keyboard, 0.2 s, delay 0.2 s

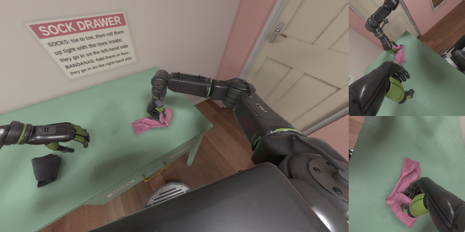R -70 502 384, 40 92 2, -91 40 -6, 20, tips 15 29 124, 21 65 125, 4 64 125, -12 64 121, -28 66 109. L -369 425 179, 0 100 1, -87 1 -49, 31, tips 15 -24 124, 21 -70 125, 4 -70 125, -12 -70 122, -28 -73 109. Base. Head -18 52. Camera 722, 0 79 61, 100 0 0

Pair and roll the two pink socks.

R> a3 f1 j5 z14 thumb 0 -3 0 index 0 3 0 middle 0 2 0 ring 0 2 0 little 0 3 0
